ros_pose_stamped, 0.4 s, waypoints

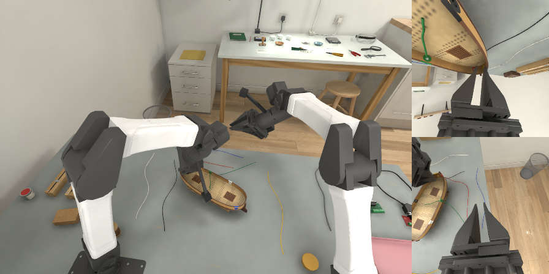R 516 -6 166, 9 72 -69, 99 2 15, 14. L 356 142 73, 42 42 -81, -47 86 20, 14. Camera -78 11 651, 73 10 -68, 14 -99 0
right_pose: {position: {x: 0.5162, y: -0.0061, z: 0.1664}, orientation: {x: -0.622, y: -0.677, z: -0.321, w: 0.228}}
right_gripper: {position: 0.0140}
left_pose: {position: {x: 0.3563, y: 0.1418, z: 0.0732}, orientation: {x: -0.206, y: 0.928, z: 0.166, w: 0.263}}
left_gripper: {position: 0.0140}

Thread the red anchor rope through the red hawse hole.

right_pose: {position: {x: 0.5161, y: -0.0059, z: 0.1664}, orientation: {x: -0.621, y: -0.678, z: -0.321, w: 0.227}}
left_pose: {position: {x: 0.3656, y: 0.1437, z: 0.0671}, orientation: {x: -0.204, y: 0.926, z: 0.163, w: 0.273}}
left_gripper: {position: 0.0108}
